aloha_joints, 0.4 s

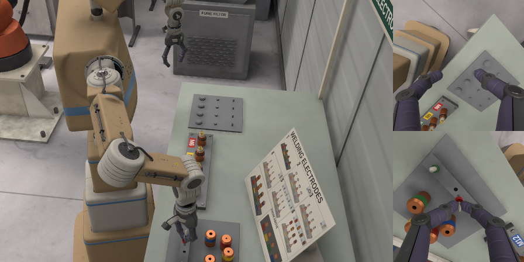R joints 96 90 -125 107 -61 -9 -15, 219 -532 101, 0 0 -100, -50 87 0, 0, tips 0 -7 146, 0 9 147. L joints 113 46 -119 128 -71 4 15, 309 297 221, 0 0 -100, 89 45 0, 49, tips 0 33 146, 0 -33 147. Torso joints 655. Base. Camera 69 -1307 1245, 16 73 -66, 98 -19 4
[1.966, 0.809, -2.079, 2.226, -1.236, 0.078, 0.262, 0.39, 0.000, 0.033, 0.146, 0.000, -0.033, 0.147, 1.671, 1.566, -2.183, 1.869, -1.073, -0.150, -0.256, 0.00, 0.000, -0.007, 0.146, 0.000, 0.009, 0.147, 0.655, 0.000, 0.000, 0.000]

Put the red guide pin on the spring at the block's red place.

[1.965, 0.808, -2.079, 2.224, -1.236, 0.079, 0.261, 0.39, 0.000, 0.033, 0.146, 0.000, -0.033, 0.147, 1.680, 1.388, -2.091, 2.099, -1.202, -0.190, 0.149, 0.00, 0.000, -0.001, 0.144, 0.000, -0.001, 0.142, 0.655, 0.000, 0.000, 0.000]
